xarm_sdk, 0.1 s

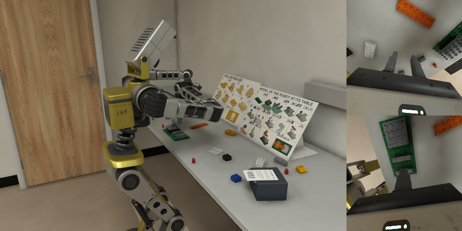R 294 124 95, -1 15 -99, 100 4 0, 0. L 440 331 113, -1 2 -100, -91 -42 0, 35. Base. Camera -290 -1291 644, 34 89 -32, 93 -37 -4
right.set_servo_cartesian([294.1, 123.9, 95.5, 179.9, -8.6, 92.4])
right.set_gripper_position(0)
left.set_servo_cartesian([440.0, 331.1, 113.0, -179.8, 1.1, -65.3])
left.set_gripper_position(273)
base.move(0.0, 0.0, 0.0)

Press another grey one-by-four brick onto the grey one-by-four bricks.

right.set_servo_cartesian([297.8, 68.9, 98.6, 180.1, -6.6, 93.4])
left.set_servo_cartesian([440.1, 331.0, 112.8, -179.8, 1.2, -65.2])
base.move(0.1, 0.0, 0.0)
